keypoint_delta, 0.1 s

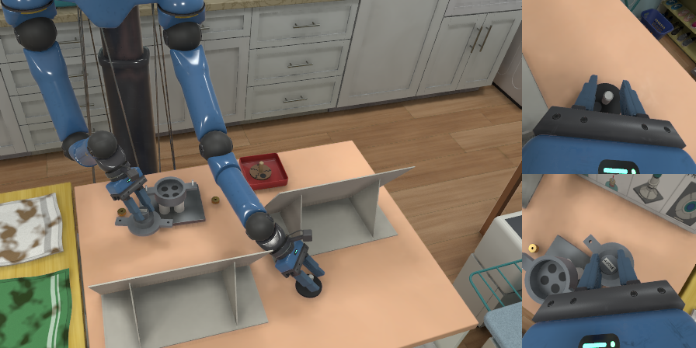R -249 1075 935, 47 82 -31, -55 0 -84, 31. L 237 1137 776, 73 62 -28, -36 0 -93, 42. Base. Camera 2040, 5 69 72, 100 -8 0

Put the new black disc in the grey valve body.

R500500500483499474517499526 L500509501497499498500499497 B500500500
